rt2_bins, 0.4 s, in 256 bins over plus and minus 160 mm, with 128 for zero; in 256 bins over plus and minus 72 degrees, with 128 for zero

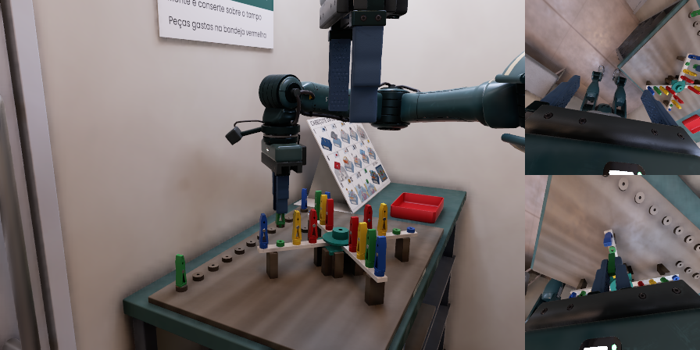R 471 -312 153, 0 0 -100, 25 -97 0, 11. L 416 34 362, 0 0 -100, 0 -100 0, 110. Base. Camera 492 433 387, 2 -97 -23, -100 -1 -1

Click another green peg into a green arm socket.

0 128 128 117 128 128 128 255 128 128 128 128 128 128 0 128 128 128
